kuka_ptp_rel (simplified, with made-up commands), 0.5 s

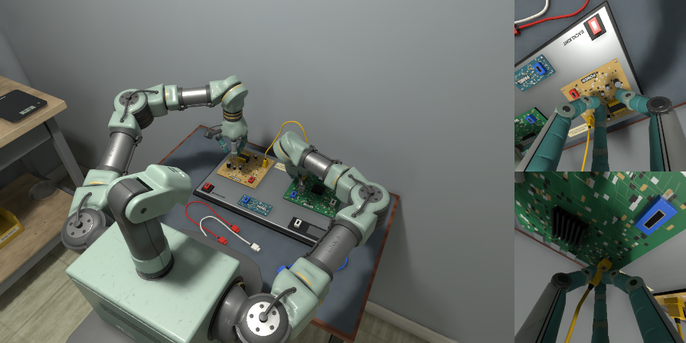R joints 95 19 -95 90 -147 96 135, 644 -70 912, 53 -6 -85, 1 100 -6, 5, tips 0 -14 149, 2 6 145, -9 5 147. L joints 106 28 -97 83 -114 114 108, 554 154 977, 0 0 -100, -2 100 0, 18, tips 0 34 147, 8 -4 147, -7 -4 147. Torso joints 279. Base. Camera -172 -312 1744, 63 33 -71, 47 -88 1

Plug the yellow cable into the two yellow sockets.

R: PTP_REL {A1 3.38, A2 2.17, A3 -0.38, A4 0.94, A5 3.26, A6 0.02, A7 -1.69}
R: GRIP(24.1)
L: PTP_REL {A1 -0.02, A2 -0.02, A3 0.12, A4 0.21, A5 -0.16, A6 -0.20, A7 0.35}
L: GRIP(17.0)
